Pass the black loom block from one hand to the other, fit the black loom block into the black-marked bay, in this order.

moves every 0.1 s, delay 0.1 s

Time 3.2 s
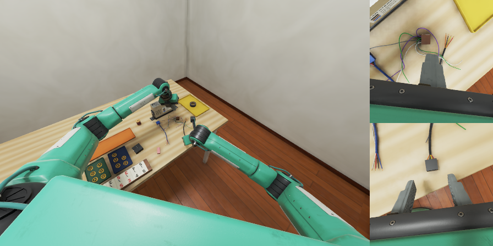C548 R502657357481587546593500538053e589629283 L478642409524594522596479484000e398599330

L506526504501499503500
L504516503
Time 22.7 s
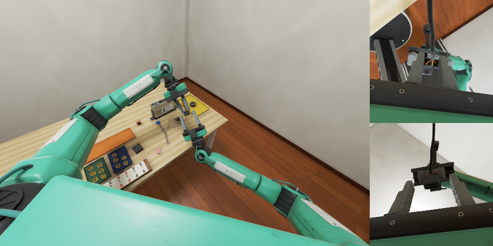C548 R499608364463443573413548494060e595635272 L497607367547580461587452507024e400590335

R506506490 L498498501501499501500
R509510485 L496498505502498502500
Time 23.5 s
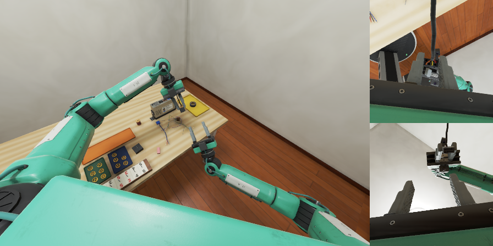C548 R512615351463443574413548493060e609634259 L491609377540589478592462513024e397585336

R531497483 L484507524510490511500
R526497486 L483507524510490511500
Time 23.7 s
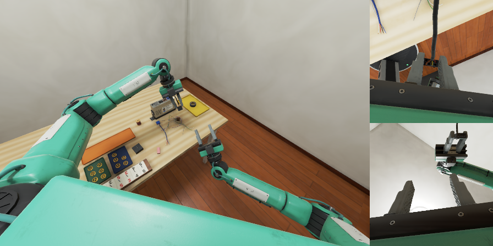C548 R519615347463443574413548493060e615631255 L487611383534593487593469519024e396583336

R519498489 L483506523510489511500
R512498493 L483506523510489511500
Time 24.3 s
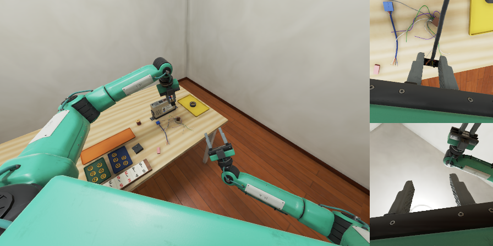C548 R529614342463443573412548493060e623627249 L475616399509599514592486537024e396579338

L483505522510489511500
L483504522510490511500
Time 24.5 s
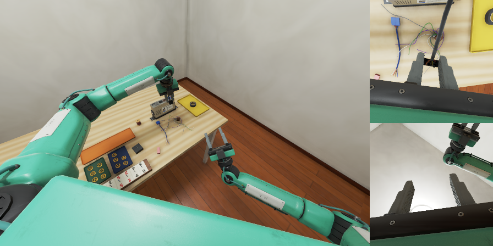C548 R529614342463443573412548493060e623627249 L471617405499598521590491543024e397578338

L483505522510490511500
L482506521510490510500
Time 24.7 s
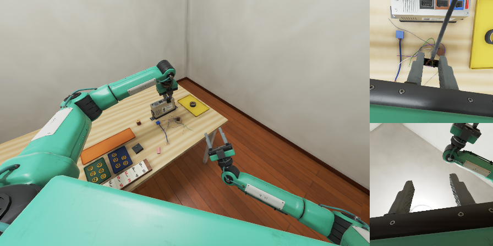C548 R529614342463443573412548493060e623627249 L468619410489595528587495550024e399577339

L483507520509491509500
L485511519507493507500
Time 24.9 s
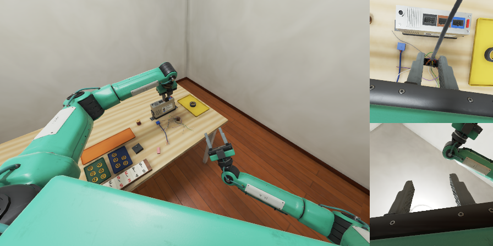C548 R529614342463443573412548493060e623627249 L463620415479592534583498556024e401577340

L487513516505496505500
L488514512503498503500
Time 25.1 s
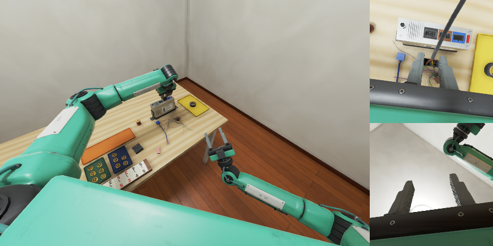C548 R529614342463443573412548493060e623627249 L460623419472589537579499561024e403577341

L492512508
L495509504501499501500
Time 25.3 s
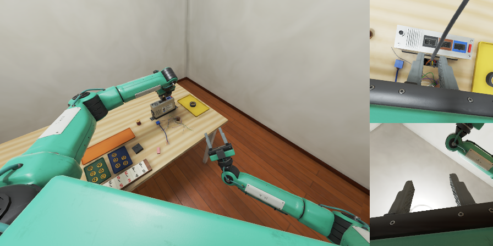C548 R529614342463443573412548493060e623627249 L457626423469587539578500562024e403578340

L498505501
L500501500500500500500
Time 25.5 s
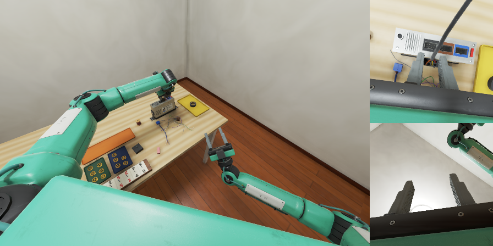C548 R529614342463443573412548493060e623627249 L456629424468587539578500563024e404579340

L500499499
hold
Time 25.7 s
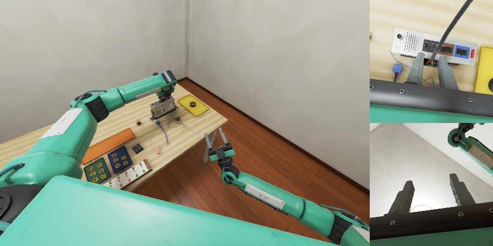C548 R529614342463443573412548493060e623627249 L456629424468587539578500563024e404579340

hold
hold
L499499501
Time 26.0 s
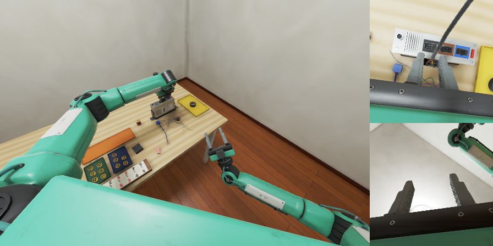C548 R529614342463443573412548493060e623627249 L456629424468587539578500563024e404579340

L497500503
L494501505
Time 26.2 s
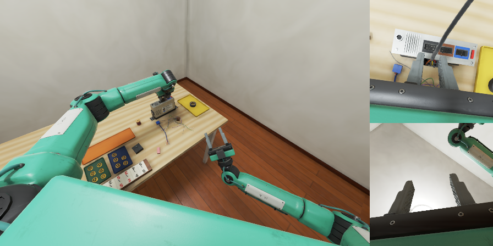C548 R529614342463443573412548493060e623627249 L456629425468587539578500563024e404579341

L491502508
L490503509501501500500
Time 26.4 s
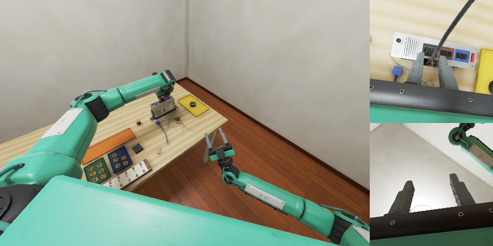C548 R529614342463443573412548493060e623627249 L454630426468587539578500563024e404579341

L491504508
L494504506
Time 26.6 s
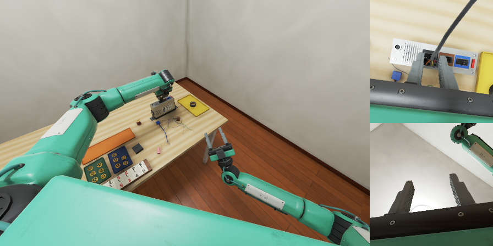C548 R529614342463443573412548493060e623627249 L452631429469586539578500562024e404579340

L497503503
L499503500
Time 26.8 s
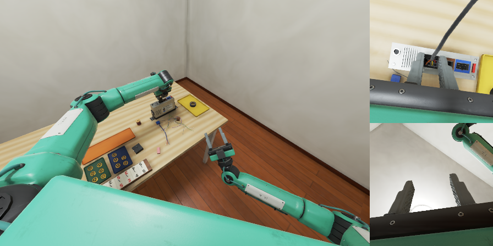C548 R529614342463443573412548493060e623627249 L451632430469586539578500562024e404580340

L500504499
L500504499
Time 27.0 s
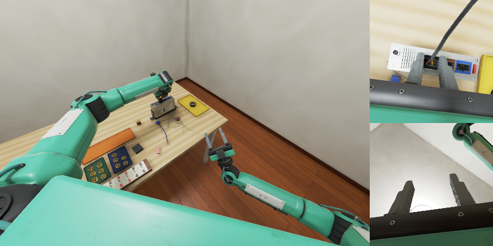C548 R529614342463443573412548493060e623627249 L451633430469586539578500562024e404580340

L500503499
L500503499
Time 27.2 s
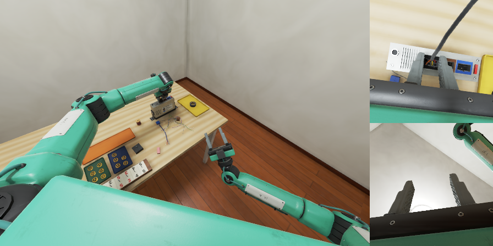C548 R529614342463443573412548493060e623627249 L451634430469586539578500562024e404581340

L500502499
L500502499
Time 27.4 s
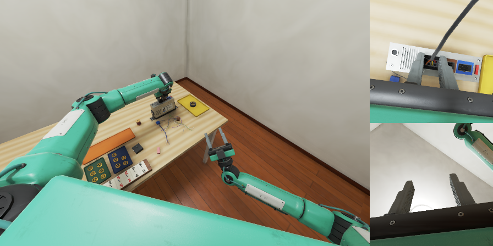C548 R529614342463443573412548493060e623627249 L451635430469586539578500562024e405581340

hold
hold
L500502499
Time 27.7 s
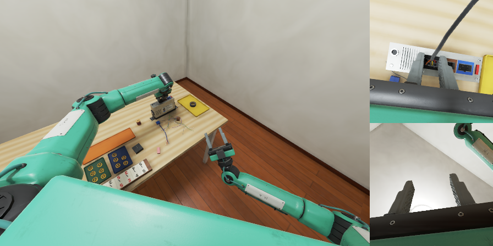C548 R529614342463443573412548493060e623627249 L451635430468586540578500562024e405581340

L500504499
L500506499
L500507499
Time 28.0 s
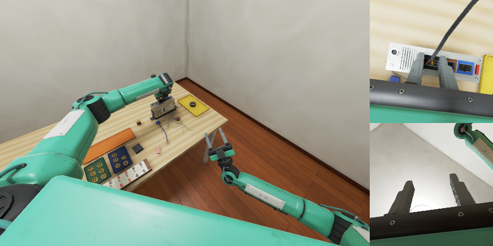C548 R529614342463443573412548493060e623627249 L451636430468586540578500562024e405581341

L500509499
L500509499
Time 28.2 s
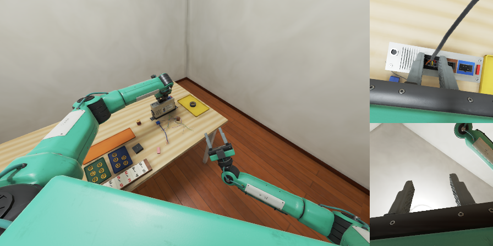C548 R529614342463443573412548493060e623627250 L451636431468586540578500562024e405582341

L500511499
L500513499
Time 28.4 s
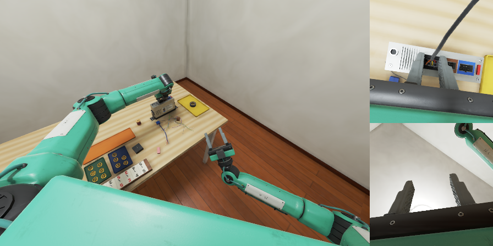C548 R529614342463443573412548493060e623627250 L451637431468586540578500563024e405582341

L500515499
L500517499
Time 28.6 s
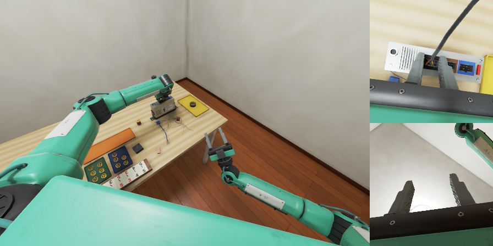C548 R529614342463443573412548493060e623627250 L451637431468586540578500563024e405582341

L500501501500500500500
L500497500499500499500
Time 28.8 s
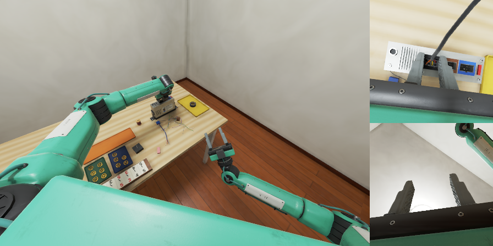C548 R529614342463443573412548493060e623627251 L451638431468585541578499563024e405583341

hold
hold
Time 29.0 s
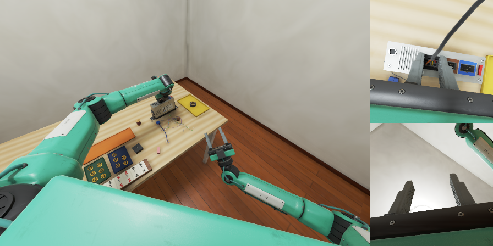C548 R529614342463443574412548493060e623627249 L451638430468586539578500563024e405582340

hold
hold
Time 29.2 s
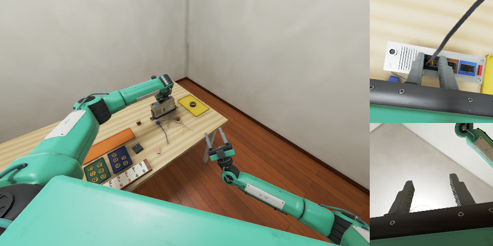C548 R529614342463443573412548493060e623627249 L451638430468586539578500563024e405582340

L500495499500500500500
L500494499
hold
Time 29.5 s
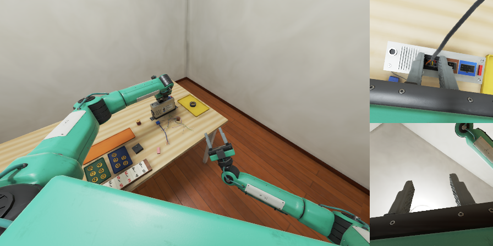C548 R529614342463443573412548493060e623627249 L451638430468587539578500563024e405582340

hold
L500495498501500500510
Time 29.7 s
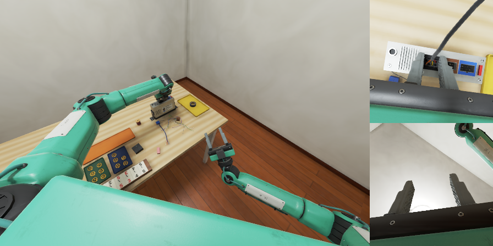C548 R529614341463443573412548493060e623627249 L451638430468587538578501563024e405582340

L500496498501500500506
hold
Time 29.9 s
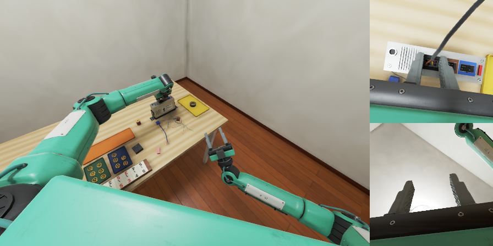C548 R529614341463443573412548493060e623627249 L451637430469587539578500563034e405582340

L500502499
L500500500
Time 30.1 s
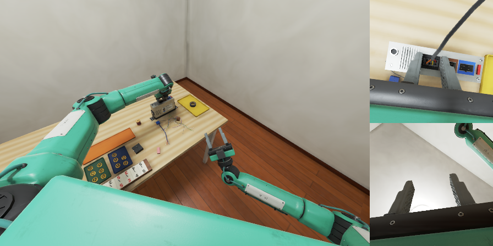C548 R529614342463443573412548493060e623627249 L451637430469586539578500563030e405582340

L501497499
L501492498
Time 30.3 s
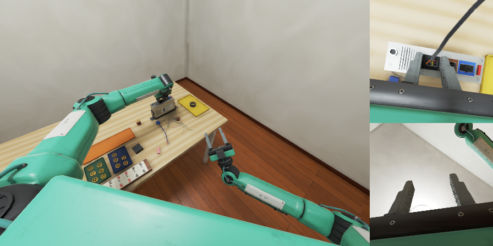C548 R529614342463443573412548493060e623627249 L451637430468586539578500563030e405582340

L501488497500500500521
L502481496
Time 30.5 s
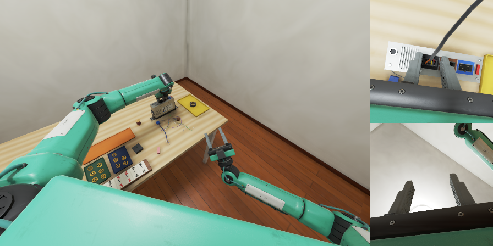C548 R529614342463443573412548493060e623627249 L451636430468586539578500563030e405581340

L505475493500500500535
L509469489
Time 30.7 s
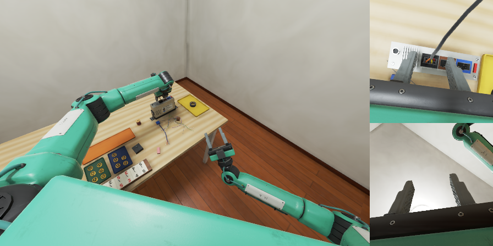C548 R529614342463443573412548493060e623627249 L451632430468586539578500563051e404580340

L512466484
L515465480
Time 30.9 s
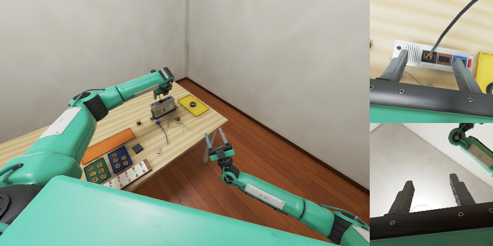C548 R529614342463443573412548493060e623627249 L453625427469586539578500563075e403577341

L518466476
L521468472
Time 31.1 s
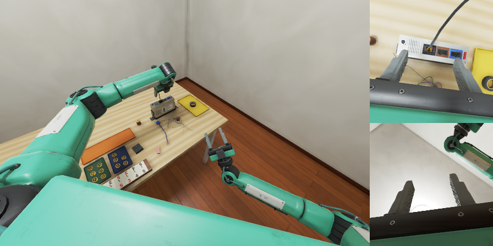C548 R529614342463443573412548493060e623627249 L457618423469586539578500562075e403575341

L523471470
L524472469
